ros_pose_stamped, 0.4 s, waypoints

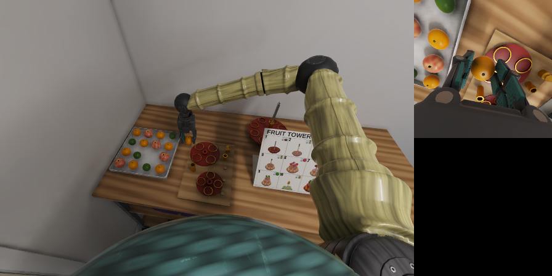R 731 -52 113, 0 0 -100, -24 -97 0, 45. Base. Head -13 50. Camera 126 -17 818, 63 -14 -76, -22 -98 0
pose: {position: {x: 0.7307, y: -0.0522, z: 0.1125}, orientation: {x: -0.993, y: 0.119, z: -0.002, w: 0.002}}
gripper: {position: 0.0453}
base: {forward: 0.0000, left: 0.0000, turn_left: 0.000}
head: {pan: -0.220, tilt: 0.867}

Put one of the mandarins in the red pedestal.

pose: {position: {x: 0.7322, y: -0.2009, z: 0.1234}, orientation: {x: -0.997, y: 0.072, z: 0.000, w: -0.002}}
gripper: {position: 0.0408}
base: {forward: 0.0000, left: 0.0000, turn_left: -0.001}
